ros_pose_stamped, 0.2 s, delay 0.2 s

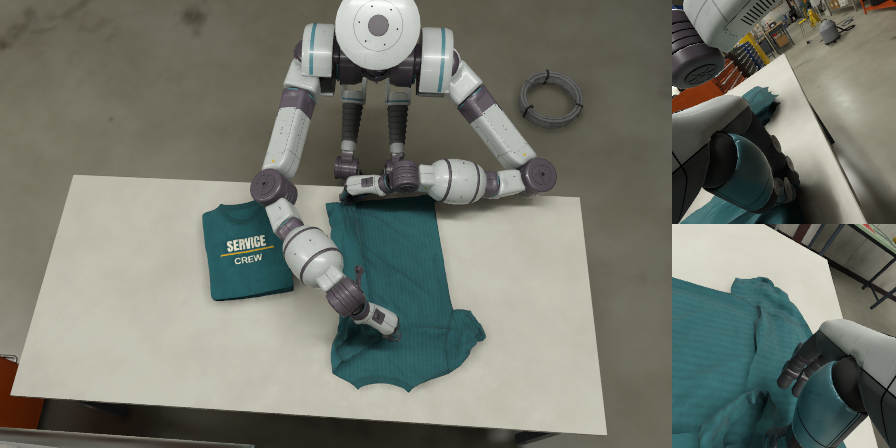R 935 48 891, -3 -11 -99, 34 93 -11, 49, tips 21 23 153, 30 93 155, 6 93 155. L 480 -59 835, 2 -26 -97, -7 96 -26, 0, tips 19 -49 154, 31 -63 155, 6 -63 154. Base. Camera 1399 15 2638, -41 -6 -91, -8 100 -3
right_pose: {position: {x: 0.9348, y: 0.0480, z: 0.8915}, orientation: {x: -0.173, y: -0.983, z: 0.055, w: 0.007}}
right_gripper: {position: 0.0493}
right_thumb: {thumb_x: 0.0212, thumb_y: 0.0232, thumb_z: 0.1532}
right_index: {index_x: 0.0301, index_y: 0.0929, index_z: 0.1551}
right_middle: {middle_x: 0.0058, middle_y: 0.0929, middle_z: 0.1547}
left_pose: {position: {x: 0.4802, y: -0.0589, z: 0.8349}, orientation: {x: -0.038, y: 0.991, z: -0.131, w: 0.006}}
left_gripper: {position: 0.0000}
left_thumb: {thumb_x: 0.0195, thumb_y: -0.0492, thumb_z: 0.1538}
left_index: {index_x: 0.0307, index_y: -0.0627, index_z: 0.1550}
left_middle: {middle_x: 0.0057, middle_y: -0.0631, middle_z: 0.1540}
base: {forward: 0.0000, left: 0.0000, turn_left: 0.000}

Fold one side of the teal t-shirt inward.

right_pose: {position: {x: 0.9325, y: -0.0064, z: 0.8984}, orientation: {x: -0.158, y: -0.987, z: 0.006, w: 0.004}}
right_gripper: {position: 0.0495}
right_thumb: {thumb_x: 0.0213, thumb_y: 0.0229, thumb_z: 0.1532}
right_index: {index_x: 0.0300, index_y: 0.0930, index_z: 0.1550}
right_middle: {middle_x: 0.0058, middle_y: 0.0927, middle_z: 0.1546}
left_pose: {position: {x: 0.4802, y: -0.0589, z: 0.8350}, orientation: {x: -0.038, y: 0.991, z: -0.131, w: 0.006}}
left_thumb: {thumb_x: 0.0252, thumb_y: -0.0835, thumb_z: 0.1386}
left_index: {index_x: 0.0282, index_y: -0.0401, index_z: 0.1444}
left_middle: {middle_x: 0.0069, middle_y: -0.0540, middle_z: 0.1495}
